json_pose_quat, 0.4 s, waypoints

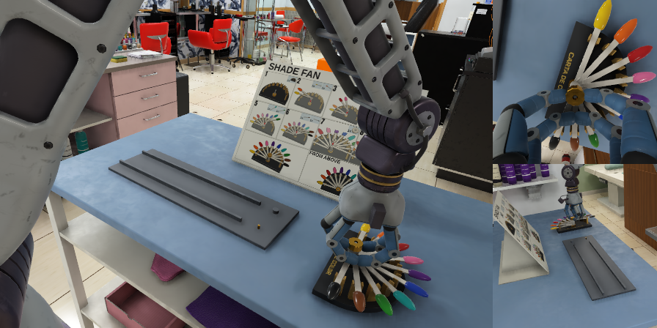R 724 -283 47, 0 0 -100, 38 -92 0, 18, tips 18 -16 130, 18 18 130, -18 6 130, -18 -6 130. Base. Camera 267 -325 437, 76 45 -48, 54 -84 6
{"arm": {"position": [0.724, -0.283, 0.047], "rotation": [0.000, -0.981, -0.195, -0.001], "gripper": 0.018, "thumb": [0.018, -0.016, 0.130], "index": [0.018, 0.018, 0.130], "middle": [-0.018, 0.006, 0.130], "ring": [-0.018, -0.006, 0.130]}, "base": [0.000, 0.000, 0.000]}

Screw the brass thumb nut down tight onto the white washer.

{"arm": {"position": [0.725, -0.268, 0.046], "rotation": [0.001, -0.967, 0.255, 0.003], "gripper": 0.004, "thumb": [0.018, -0.001, 0.121], "index": [0.018, -0.005, 0.116], "middle": [-0.018, -0.015, 0.114], "ring": [-0.018, 0.015, 0.114]}}
